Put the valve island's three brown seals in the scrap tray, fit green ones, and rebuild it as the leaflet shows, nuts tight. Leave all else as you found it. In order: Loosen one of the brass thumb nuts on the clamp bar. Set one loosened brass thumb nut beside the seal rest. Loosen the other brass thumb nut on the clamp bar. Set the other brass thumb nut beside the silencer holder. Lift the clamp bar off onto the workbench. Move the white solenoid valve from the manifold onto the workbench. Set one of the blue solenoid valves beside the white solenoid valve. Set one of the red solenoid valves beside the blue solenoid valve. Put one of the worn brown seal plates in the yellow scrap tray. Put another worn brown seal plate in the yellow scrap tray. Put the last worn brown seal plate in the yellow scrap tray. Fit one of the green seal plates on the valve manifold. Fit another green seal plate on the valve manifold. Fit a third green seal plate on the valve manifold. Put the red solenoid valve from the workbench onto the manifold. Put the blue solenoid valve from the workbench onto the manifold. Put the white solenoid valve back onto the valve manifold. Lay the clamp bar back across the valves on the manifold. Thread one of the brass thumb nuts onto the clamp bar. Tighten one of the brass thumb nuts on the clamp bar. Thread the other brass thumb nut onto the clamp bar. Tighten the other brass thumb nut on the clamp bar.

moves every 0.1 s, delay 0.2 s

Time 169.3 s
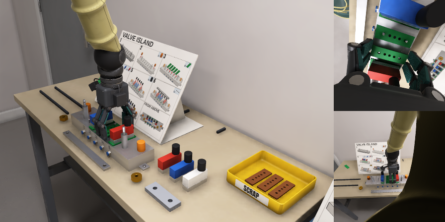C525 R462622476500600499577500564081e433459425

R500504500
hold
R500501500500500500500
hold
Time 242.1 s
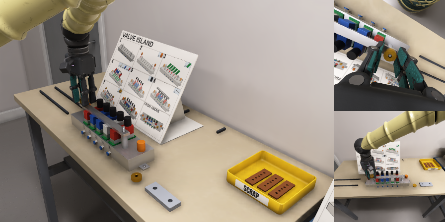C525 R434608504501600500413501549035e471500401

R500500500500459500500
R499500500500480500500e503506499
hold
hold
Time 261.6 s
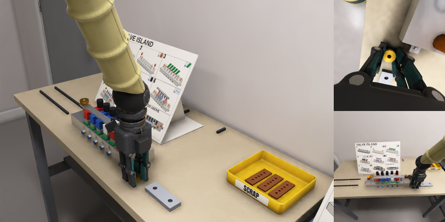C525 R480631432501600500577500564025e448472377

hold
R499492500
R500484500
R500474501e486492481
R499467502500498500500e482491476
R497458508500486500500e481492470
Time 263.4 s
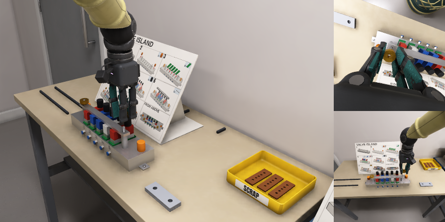C525 R472599458501600500431501573025e443470366

R499501499
hold
hold
R499504500
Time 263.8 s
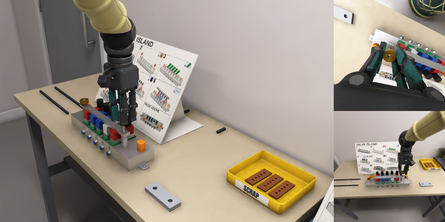C525 R471600458501600500430501571025e443471366

R499508500e505504501
R499507499e504504500
R500505499500499500500
R499505500500494500500
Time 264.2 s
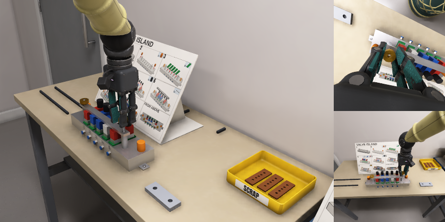C525 R471603458501600499430501571025e444472367

R499507501500489500500
R500509500500489500500
R500508500501491500500
R499504500501495500500
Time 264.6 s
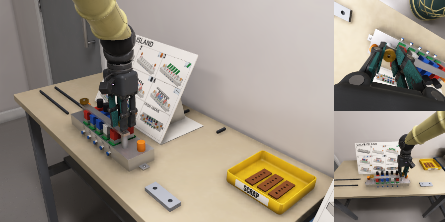C525 R471605458501600499423501563025e447475366

R500500501500498499500
hold
hold
R500501501
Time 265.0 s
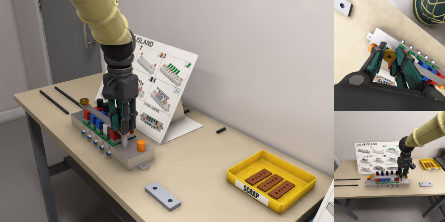C525 R471607458501600500418501558025e448476366

R500502501
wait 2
R500503501500523500500
R500503501500546500500
R500503501500555500500
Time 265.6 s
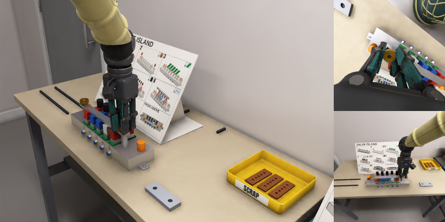C525 R471607458501600500427501568025e447473368

R500503501500556500500e480473537
R500503500500556500500
R500503501499556500500
R499503501499556500500
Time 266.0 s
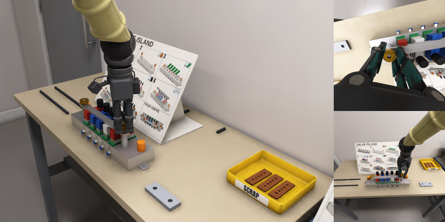C525 R471607458501600500500500600025e438462383

R499503500500556500500
R499503500500557500500
R499503501499557500500
R499503501499556500500
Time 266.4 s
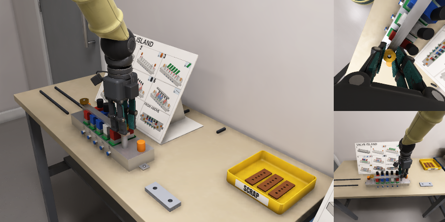C525 R471607458501600501574499567025e428453401

R499503500499556500500
R499503500499556501500
R499503500499556501500
R499503500499556500500
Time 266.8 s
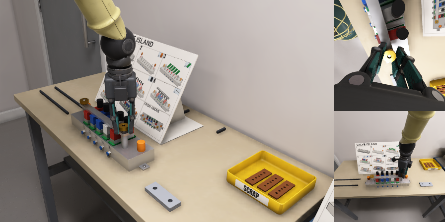C525 R471607458501600500599499490025e419448419

R499503500499556500500
R499504499499556501500
R499504499499556501500
R499504499499556501500
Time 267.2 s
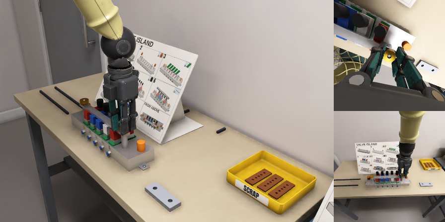C525 R471607458501600500560500420025e411448435

R499504499499556500500
R499504499499556500500e480512549
R500504499499557501500
R500504499499556501500
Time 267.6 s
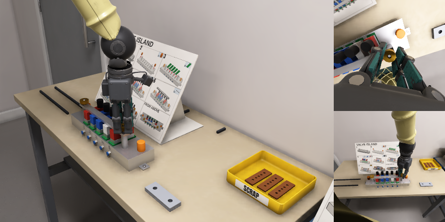C525 R471607458501600501480501402025e403451453

R500504499499557500500
R500504499499557500500
R500504498499555500500
R500504499498551500500e488520533
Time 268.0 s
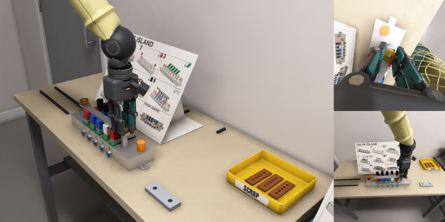C525 R471607458501600501414501449025e395458471

R500504499499549501500e495511517
R500504499499548501500e500506507
R500504498499547501500e501503503
R500503499499547500500e502502502
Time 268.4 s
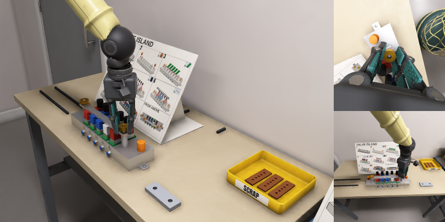C525 R471607459501600500402501520025e391462479

R500503499499547500500e502502502
R500503499500546500500e503502501
R500503499500547500500e502502501
R500503498500547500500e502502501
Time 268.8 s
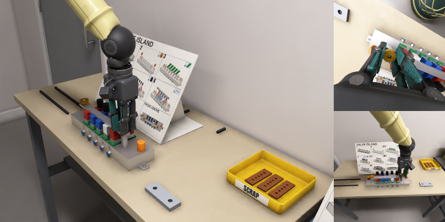C525 R471607459501600500438501578025e391462480

R500503498500538500515e504500498
R500503499500520501510
Re504500498
hold
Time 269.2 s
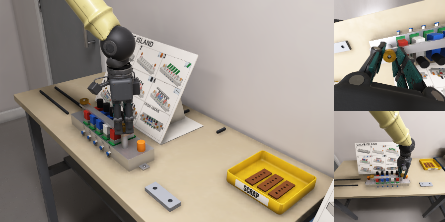C525 R471608458501600500485500599041e391463480

hold
hold
hold
hold
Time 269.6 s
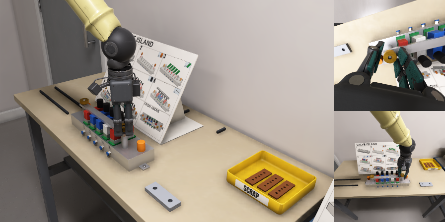C525 R471608458501600500485500599035e392462479

R500500500500477500500
R499500500500453499500
R500499500500445500500e518478457
R500499500500445500500
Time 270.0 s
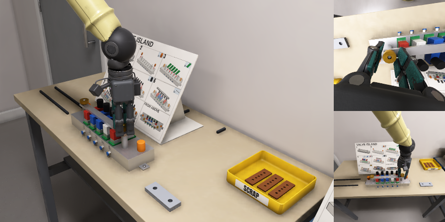C525 R471608458501600500453501588035e395458472

R500499501500445500500
R499499501500445500500
R500499500501445500500
R500499499501446500500
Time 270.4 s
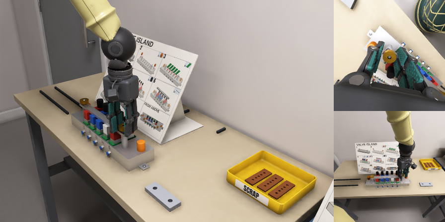C525 R471608458501600499403501524035e403451454

R500499499500445500500e521493458
R499499501500445500500
R499499501500445500500
R500500500500446500500
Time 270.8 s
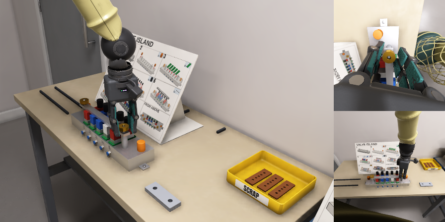C525 R471608458501600500417501444035e411448436

R500500500500446500500
R500499501500445500500e521504458
R499499500500445500500
R500499500500445500500
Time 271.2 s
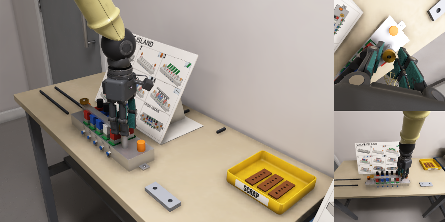C525 R471608458501600500485500401035e419449419

R500499500500446500500
R499499501500446500500
R499499500500445500500e524517455
R500499500500445500500
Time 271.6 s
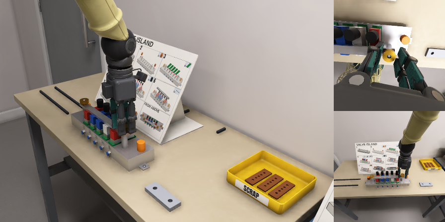C525 R471607458501600500563499422035e428453402

R500500500500445500500
R500500501500446500500
R499499501500445500500e524528459
R500499500500445500500
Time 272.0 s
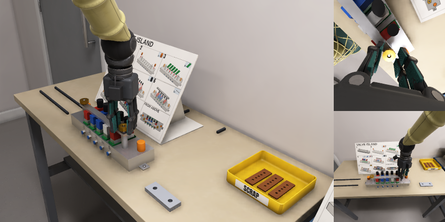C525 R471607458501600499600499495035e438462383

R500500500500445500500
R500500501500446500500e519531467
R499499501500445500500
R499499500500445500500e516531472
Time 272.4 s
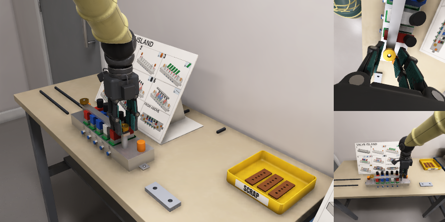C525 R471607458501600499571500570035e447475367

R499499500500445500500
R500500500500446500500e513529479
R500500500500447500500
R499500500500447500500e511526484
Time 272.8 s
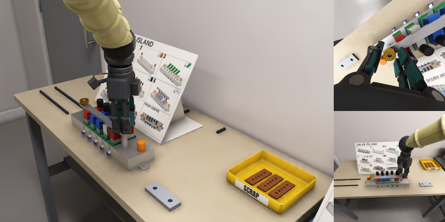C525 R471607458501600500496501600035e454488356

R499499501500447500500
R500500500500449500500e509523488
R500500500500465499500
R499500500500486500500
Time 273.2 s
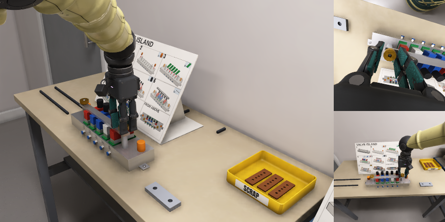C525 R471607458500600500426501568035e458499350

R499499501
R499499501500500500465
hold
hold
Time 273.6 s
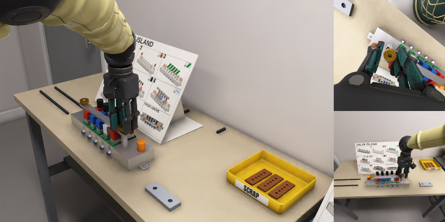C525 R471607458501600500418501558035e458500349

hold
hold
hold
R501500500500523500500e497492504
R501500500500545500500
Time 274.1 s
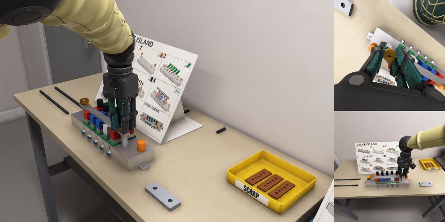C525 R471607458500600500418500558026e458500349

R500500500500552500500e491477513
R500500500500553500500e491477514
R500500500500554500500
R500500500499554500500e488473519
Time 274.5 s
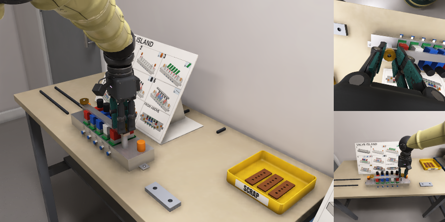C525 R471607458501600500467500594026e455491354

R500500501499555500500
R500500501500556500500e486470525
R500500501500555500500
R500501501499555500500e483469530
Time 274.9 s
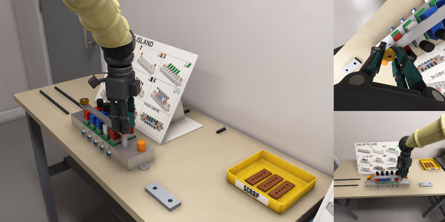C525 R471607458501600500547500588026e449479363

R500501501499556500500
R500501501499555500500
R500501501499555500500e479471539
R500501501499555500500
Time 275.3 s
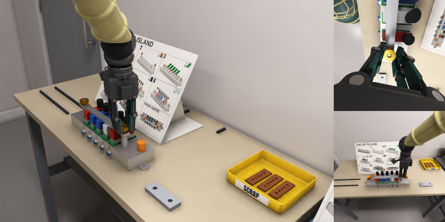C525 R471607458500600500597500524026e441466377

R500501500500555500500
R499501501499556500500
R499501501499555500500e478482544
R500501500499555500500
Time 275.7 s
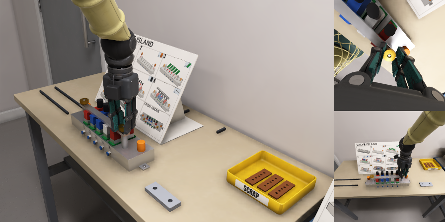C525 R471607458501600500583500445026e431455395

R500502500500555500500
R499502500499555500500
R499502500499555500500
R499502500499555500500
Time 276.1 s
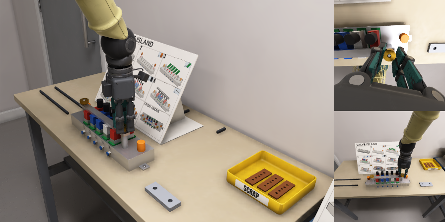C525 R471607458501600500515500401026e422449413

R500502500499555501500e482498539
R500502500499554501500
R500502499499555500500
R499502500499555500500
